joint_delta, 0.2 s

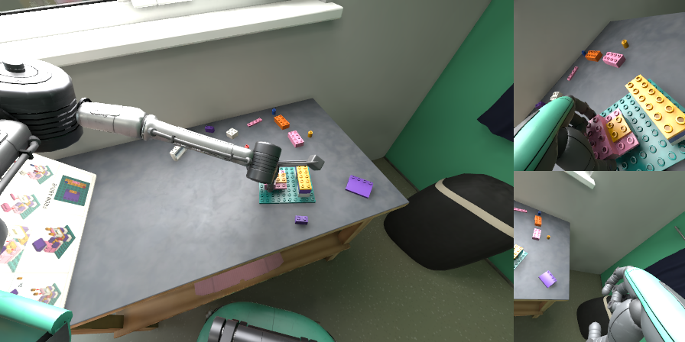R joints 62 113 -17 138 103 -71 40, 379 -298 356, 1 0 -100, 100 0 1, 28, tips 16 17 107, 16 76 108, 7 43 74, -10 40 66, -22 40 59. L joints 103 33 -116 113 40 -73 108, 507 71 39, 1 0 -100, -98 -20 -1, 38, tips 15 -11 124, 14 -83 125, 7 -45 63, -10 -43 56, -22 -42 51. Torso joints 172. Base. Head 12 40. Camera 174 18 507, 59 16 -79, 20 -98 -5

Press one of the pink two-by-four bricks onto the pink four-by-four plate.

R498499504499501498500501t499500500i500500500m500500499r500500500l500500500 L504500495502503501502485t502471495i504528495m500500500r500500500l501501501 B500500500
